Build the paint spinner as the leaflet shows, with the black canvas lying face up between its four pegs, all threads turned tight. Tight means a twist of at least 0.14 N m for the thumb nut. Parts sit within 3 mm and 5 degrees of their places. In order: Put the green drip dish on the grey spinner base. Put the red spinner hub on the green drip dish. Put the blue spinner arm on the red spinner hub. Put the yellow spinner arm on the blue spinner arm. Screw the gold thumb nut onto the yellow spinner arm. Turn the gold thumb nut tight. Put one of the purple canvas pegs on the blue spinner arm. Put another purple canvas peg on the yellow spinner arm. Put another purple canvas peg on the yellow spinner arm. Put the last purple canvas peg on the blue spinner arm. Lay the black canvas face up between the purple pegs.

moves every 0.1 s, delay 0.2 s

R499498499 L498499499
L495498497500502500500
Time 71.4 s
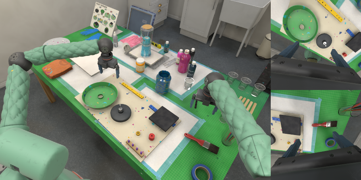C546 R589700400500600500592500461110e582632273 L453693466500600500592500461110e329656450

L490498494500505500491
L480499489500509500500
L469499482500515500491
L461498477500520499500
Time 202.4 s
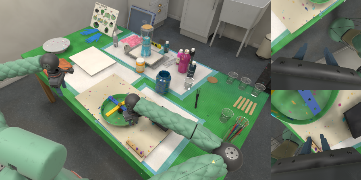C546 R493738399500600501592499540030e593686326 L388692428501600500501500400057e268674426

R509509453
R507511459
R505510472
R503505486
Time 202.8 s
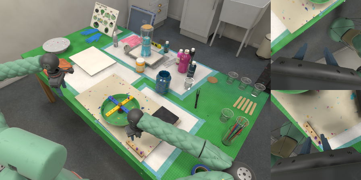C546 R497743378500600501592499540033e599690307 L388692428501600500501500400057e268674426

hold
R499499500
hold
hold
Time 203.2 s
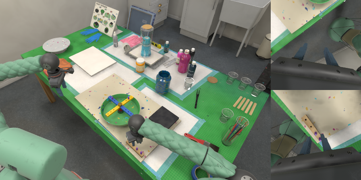C546 R498746372500600500592500540033e600692300 L388692428500600500501500400057e268674426

hold
R501499500
R501499502 B497500500
R502499505 B494500500
R503498506e499498504 B491500500
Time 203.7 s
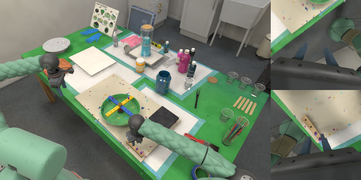C546 R498746373500600500592500540033e600692300 L388692428500600500501500400057e268674425

R504498508 B489500500
R505498511 B488500500
R505499512 B487500501
R505500513 B486500501
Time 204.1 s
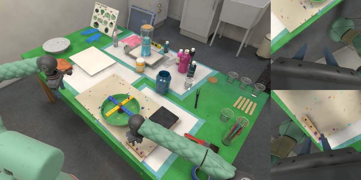C546 R498745372500600500592500540033e599691298 L387692424501600500501500400057e267674422

R505499512 B486500500
R505498510 B487500500
R504499509 B489500500
R503499507 B491500500
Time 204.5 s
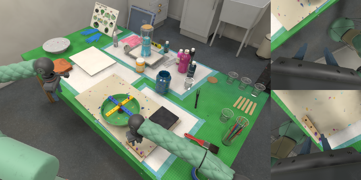C546 R498746373500600500592500540033e596692295 L384692418501600500501500400057e264674417

R502499505 B494500500
R501499502 B497500500
hold
hold
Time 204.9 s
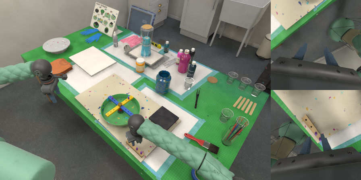C546 R498746373500600500592500540033e594692293 L383692415501600500501500400057e263674413

hold
R500499498
R500500495
R501503492
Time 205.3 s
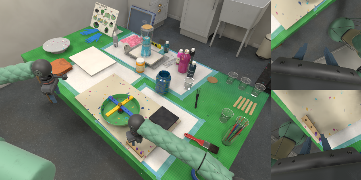C546 R498746373500600500592500540033e594692292 L383692415501600500501500400057e262674413

R501508493
R500513496
R500512498
R500507499
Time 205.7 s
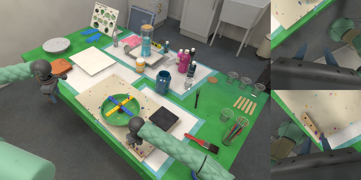C546 R498749370500600500592500540033e595693291 L383692415501600500501500400057e262674413

hold
hold
R500499499
hold
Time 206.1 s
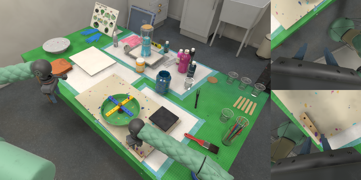C546 R498752370500600500592500540033e595695290 L383692415501600500501500400057e262674413

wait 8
R500505499500500501496
R500511499500500501492
R500516499
R500517500
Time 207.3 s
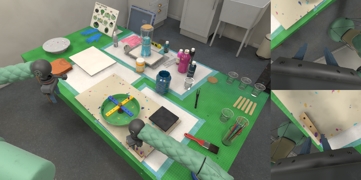C546 R498754370500600500592500540033e595696290 L383692415501600500501500400057e262674413

R500513500
R500507499
R500503499
hold
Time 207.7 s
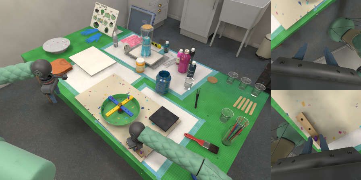C546 R498760370499600500592501540025e595700290 L383692415500600500501500400057e262674413

hold
R500499499500500500475
hold
hold
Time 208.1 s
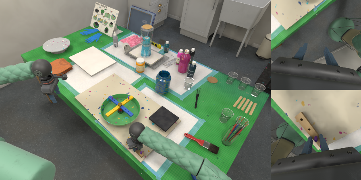C546 R498761370499600500592501540020e595700290 L383692415501600500501500400057e262674413

hold
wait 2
R499493499
R499487499e500492502
R499480500
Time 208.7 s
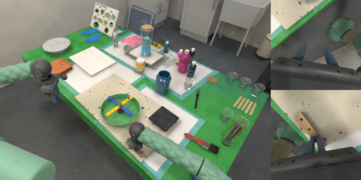C546 R498761370499600500592501540011e595700290 L383692415501600500501500400057e262674413

R498476502
R491478510
R483482520
R476485530500500499500
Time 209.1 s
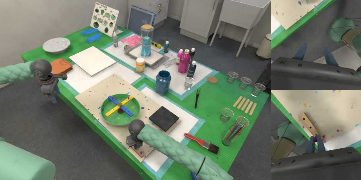C546 R497752371499600500592501540011e594695294 L383692415500600500501500400057e262674413

R471484537e482489556
R467483541e479488558
R466482541e476489556
R467483540e474491553
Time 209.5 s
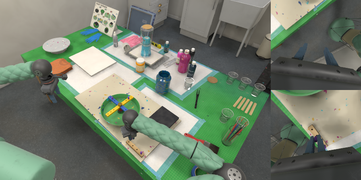C546 R486746386500600500592500540011e587690316 L383692415500600500501500400057e262674413

R467483540e473492550
R467483540e471492548
R469484539e470492544
R472484536e472493538
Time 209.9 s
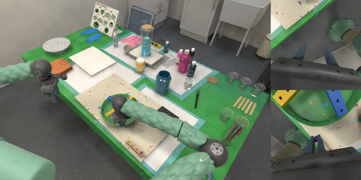C546 R471739404500600499592500540011e575685338 L383692415501600500501500400057e262674413

R474486532e473495534
R478488527e477497528
R482491522e480499523
R488499515e487504516
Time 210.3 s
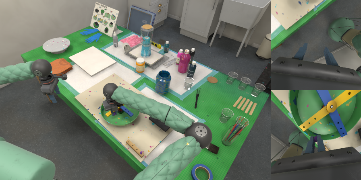C546 R459733420500600499592500540011e564681353 L383692415501600500501500400057e263674413

R493506509e490506512
R497508503
R499506500
R500503499
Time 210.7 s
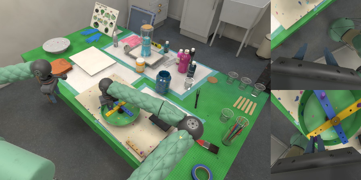C546 R454734427500600500592500540011e560681358 L383692415501600500501500400057e263674413

hold
hold
hold
hold
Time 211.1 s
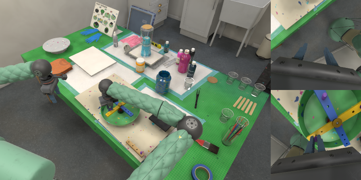C546 R454735427500600500592500540011e560682358 L383692415501600500501500400057e263674413

R501499498
hold
R501498498
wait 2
R501499499
hold
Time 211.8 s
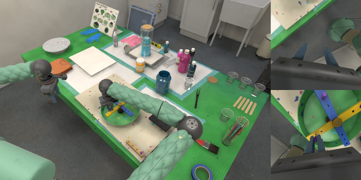C546 R454735427500600500592500540011e560682358 L383692415501600500501500400057e263674413

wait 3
R500500499
R500502499
R500503500
R500504500
R500504499
R501504498
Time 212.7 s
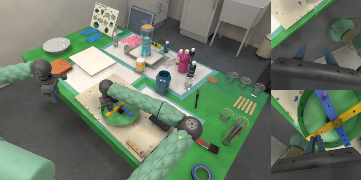C546 R454736427500600500592500540011e560683358 L383692415501600500501500400057e263674413

R501504499
R500504499
R500502499
hold
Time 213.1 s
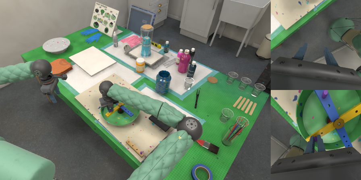C546 R454739427500600500592500540011e560685358 L383692415501600500501500400057e263674413

hold
R500499498500500501516
hold
R501499499
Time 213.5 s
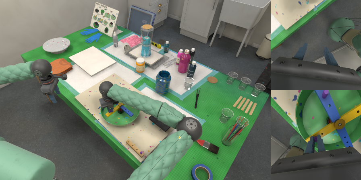C546 R454740427500600500592500540011e560685358 L383692415501600500501500400057e263674413

hold
R500498499
R500492499
R501485498
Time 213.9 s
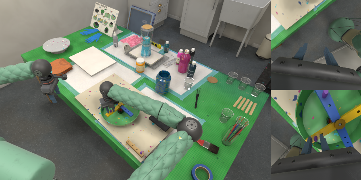C546 R454740427499600500592501540027e560685358 L383692415501600500501500400057e263674413

R504476495501501500500
R508472490501503500500e505487492
R516479480500507500500e512490484
R523492470500511500500e521499475
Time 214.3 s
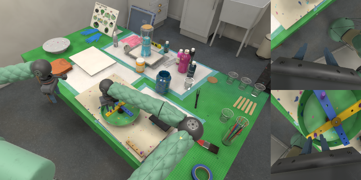C546 R455733426500600501592500539027e561683357 L383692415501600500501500400057e263674413

R530503462500514500500e529506466
R533509458499515500503e530508462
R535512456499515500500e531509457
R536512455500516500500e530510453
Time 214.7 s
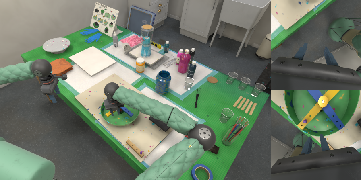C546 R466731412500600501597500522027e570680345 L383692415501600500501500400057e263674413

R534510457500516500500e527510453
R535511456499516500500e527513449
R534511457499516500500e525512447
R534511458500516500500e521510445
